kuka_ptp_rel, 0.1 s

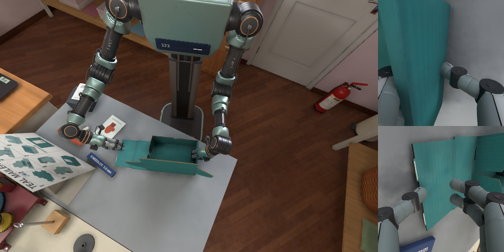R joints 16 27 67 72 -94 -101, 483 -284 41, 0 72 -69, -1 69 72, 30, tips 0 -27 147, 12 20 147, -12 20 147. L joints 12 -5 89 15 -99 -86, 484 126 23, 2 -33 -94, -1 94 -33, 2, tips 0 7 141, 12 -13 146, -12 -13 146. Torso joints 771. Base. Camera 740 50 914, -44 2 -90, -10 99 7

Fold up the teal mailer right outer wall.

R: PTP_REL {A1 -0.19, A2 0.11, A3 1.02, A4 0.20, A5 -0.22, A6 0.82}
R: GRIP(14.1)
R: SET_thumb({thumb_x 0.0, thumb_y 1.2, thumb_z -0.4})
L: GRIP(0.0)
